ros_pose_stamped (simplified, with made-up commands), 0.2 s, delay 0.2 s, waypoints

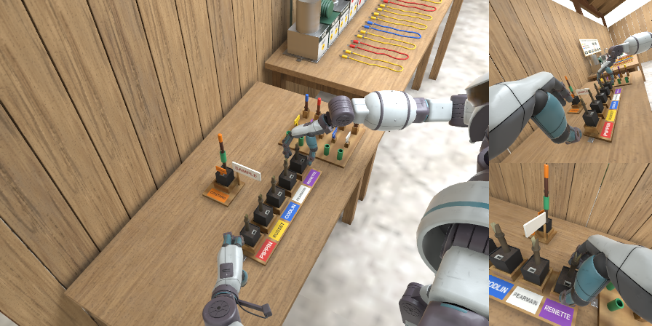R 650 -211 86, -3 32 -95, 100 7 -1, 69, tips 21 13 153, 29 102 155, 5 103 155. L 540 319 215, 22 -52 -83, -59 60 -54, 68, tips 21 -14 153, 30 -102 155, 6 -102 155. Base. Camera 150 735 1242, 42 -52 -74, -82 -57 -7
right_pose: {position: {x: 0.6497, y: -0.2107, z: 0.0864}, orientation: {x: -0.674, y: -0.720, z: -0.108, w: 0.124}}
right_gripper: {position: 0.0689}
right_thumb: {thumb_x: 0.0212, thumb_y: 0.0132, thumb_z: 0.1534}
right_index: {index_x: 0.0295, index_y: 0.1024, index_z: 0.1545}
right_middle: {middle_x: 0.0053, middle_y: 0.1027, middle_z: 0.1548}
left_pose: {position: {x: 0.5403, y: 0.3189, z: 0.2145}, orientation: {x: -0.336, y: 0.894, z: -0.295, w: 0.013}}
left_gripper: {position: 0.0680}
left_thumb: {thumb_x: 0.0212, thumb_y: -0.0138, thumb_z: 0.1530}
left_index: {index_x: 0.0298, index_y: -0.1019, index_z: 0.1546}
left_middle: {middle_x: 0.0060, middle_y: -0.1023, middle_z: 0.1547}
base: {forward: 0.0000, left: 0.0000, turn_left: 0.000}

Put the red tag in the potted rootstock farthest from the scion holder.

right_pose: {position: {x: 0.6534, y: -0.2389, z: 0.1777}, orientation: {x: -0.674, y: -0.720, z: -0.108, w: 0.124}}
right_gripper: {position: 0.0699}
right_thumb: {thumb_x: 0.0214, thumb_y: 0.0124, thumb_z: 0.1534}
right_index: {index_x: 0.0294, index_y: 0.1033, index_z: 0.1545}
right_middle: {middle_x: 0.0054, middle_y: 0.1035, middle_z: 0.1549}
left_pose: {position: {x: 0.5400, y: 0.3188, z: 0.2149}, orientation: {x: -0.336, y: 0.894, z: -0.295, w: 0.013}}
left_gripper: {position: 0.0694}
left_thumb: {thumb_x: 0.0210, thumb_y: -0.0139, thumb_z: 0.1528}
left_middle: {middle_x: 0.0061, middle_y: -0.1025, middle_z: 0.1543}
base: {forward: -0.0003, left: -0.0004, turn_left: 0.000}
